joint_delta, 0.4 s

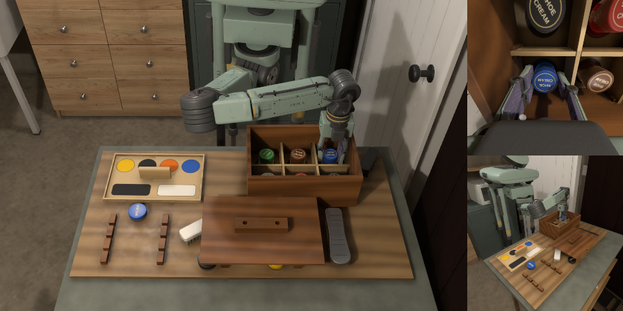R joints 23 107 -71 132 115 -93 104, 448 243 63, 0 0 -100, 15 -99 0, 42. Torso joints 567. Base. Camera 1466 131 1097, -68 -11 -72, -15 99 -1

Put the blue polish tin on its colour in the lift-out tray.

R500500499501499501500515
